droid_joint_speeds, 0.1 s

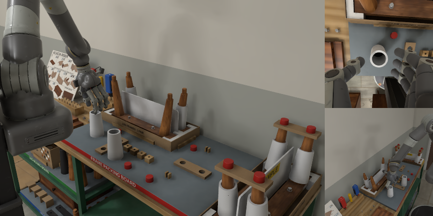R joints -61 31 -21 122 2 25 114, 436 305 963, 18 -1 -98, 10 -99 3, 70, tips 0 -48 176, 30 45 178, 0 46 178, -30 45 178. Torso joints 857. Base. Camera -206 -923 1515, 60 70 -39, 75 -66 0

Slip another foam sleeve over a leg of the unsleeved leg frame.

[0.00, 0.01, 0.01, 0.01, 0.01, -0.01, 0.00, 0.53, 0.000, 0.000, 0.000, 0.000, 0.000, 0.000, 0.000, 0.000, 0.000, 0.000, 0.000, 0.000, 0.000, 0.000, 0.000, 0.00]
